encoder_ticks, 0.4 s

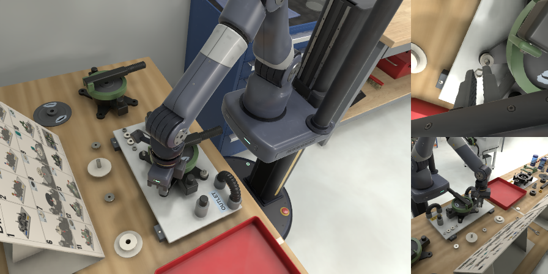R joints -19 42 86 0 51 -115, 500 158 52, 0 0 -100, -72 -70 0, 12. Torso joints 543. Base. Camera 709 546 740, -42 -53 -74, -86 50 13
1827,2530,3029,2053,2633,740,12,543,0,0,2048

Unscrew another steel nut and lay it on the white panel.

1807,2553,3000,2050,2639,1198,8,543,0,0,2048
